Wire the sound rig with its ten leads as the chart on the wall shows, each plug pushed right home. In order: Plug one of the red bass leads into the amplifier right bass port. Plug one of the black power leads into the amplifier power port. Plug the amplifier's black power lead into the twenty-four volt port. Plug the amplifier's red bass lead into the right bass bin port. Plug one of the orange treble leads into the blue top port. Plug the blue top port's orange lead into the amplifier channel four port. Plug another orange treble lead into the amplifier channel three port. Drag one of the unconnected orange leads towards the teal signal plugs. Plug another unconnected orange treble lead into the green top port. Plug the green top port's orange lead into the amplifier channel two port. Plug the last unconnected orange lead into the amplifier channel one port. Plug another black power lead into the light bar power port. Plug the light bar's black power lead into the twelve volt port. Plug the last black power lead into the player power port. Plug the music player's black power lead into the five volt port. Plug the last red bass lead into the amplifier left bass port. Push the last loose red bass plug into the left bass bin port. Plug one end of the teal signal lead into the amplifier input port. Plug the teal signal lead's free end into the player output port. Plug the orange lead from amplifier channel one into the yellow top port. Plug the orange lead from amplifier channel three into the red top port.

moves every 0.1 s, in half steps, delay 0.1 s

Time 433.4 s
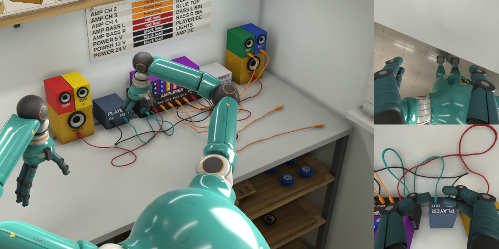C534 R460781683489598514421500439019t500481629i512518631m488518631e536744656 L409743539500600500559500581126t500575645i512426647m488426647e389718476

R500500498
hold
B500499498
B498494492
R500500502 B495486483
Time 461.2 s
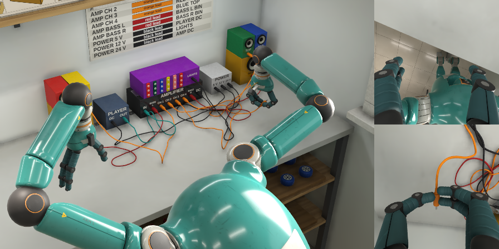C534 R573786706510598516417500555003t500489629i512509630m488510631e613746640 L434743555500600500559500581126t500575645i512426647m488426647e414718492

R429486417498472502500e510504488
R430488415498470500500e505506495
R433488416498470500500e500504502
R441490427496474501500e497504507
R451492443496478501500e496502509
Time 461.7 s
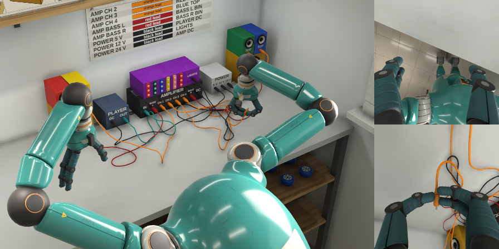C534 R555782684506598518405500532003t500489629i512509630m488510631e614747638 L434743555500600500559500581126t500575645i512426647m488426647e414718491

R465494463498486500500e496502509
R479496478498492502500t500512492i500491495m500488494
R492498490t500511493i500492496m500489494
R497500497t500510494i500493497m500490495
R500500500498500500500
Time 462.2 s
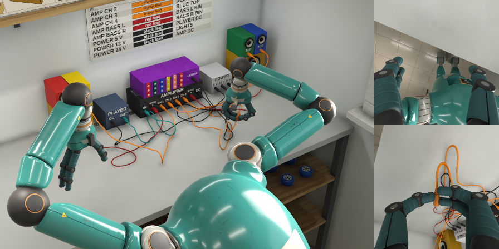C534 R550781678504598518403500525003t500489630i512509630m488510631e613747639 L434743555500600500559500581126t500575645i512426647m488426647e414718492

Ri500493496
B500501501
B502504509
B505509525
B508514542
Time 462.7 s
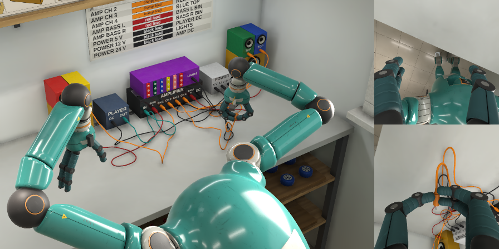C534 R544781678503599517402499522003t500489630i512509630m488510631e608747641 L432743551500600500556500583126t500575645i512426647m488426647e414718487

B510519555
B511523562
B511525566
B511523564
B510520556
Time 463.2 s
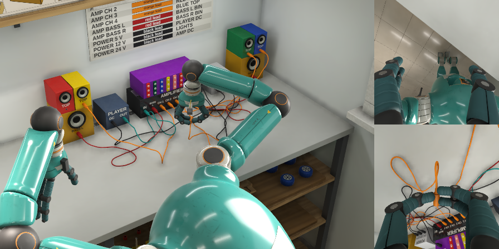C534 R503781671500599517400500501003t500489630i512509630m488510631e578747648 L420743523500600500538500593126t500575645i512426647m488426647e415718460

B507515543
B504510527
hold
hold
hold
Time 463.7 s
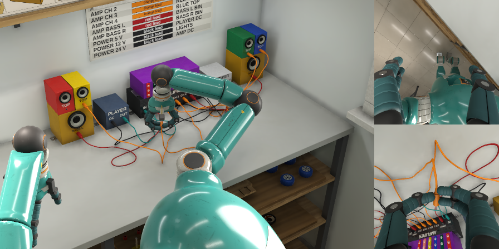C534 R482781663498598517401500490003t500489630i512509630m488510631e555747649 L416743507500600500527499596126t500575645i512426647m488426647e419718441

hold
hold
hold
hold
R496500499
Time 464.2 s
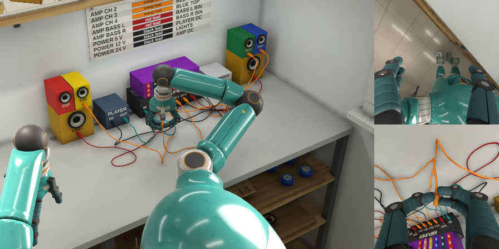C534 R483781663498599517401500490003t500489630i512509630m488510631e555747649 L416743508500600500527500596126t500575645i512426647m488426647e419718441

R471494496500492500500
R441488490500484500500
R411484487500478500500
R394480484500474500500
R386478482500472500500
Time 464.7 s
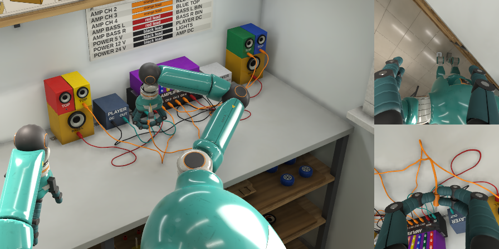C534 R468778661496599517403500477003t500489630i512509630m488510631e544744654 L416743508500600500527500596126t500575645i512426647m488426647e419718441

R386478482500472500500
R386480482502472502500
R386480482502472502500t500512492i500492495m500489494
R384478482500472502500t500513491i500491494m500488493e386496502
R384480484500472502500t500514491i500490494m500487493
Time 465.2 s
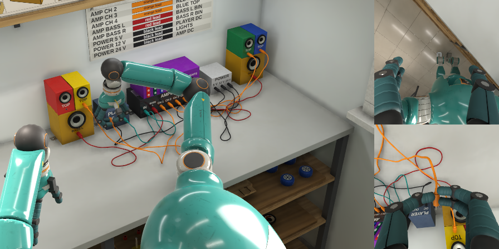C534 R433772655492599514413500450003t500489630i512509630m488510631e506743662 L416743508500600500527500596126t500575645i512426647m488426647e419718441

R387484496500474502500
R391494509500478502500
R415508531502486502500t500514490
R445518549
R471516545
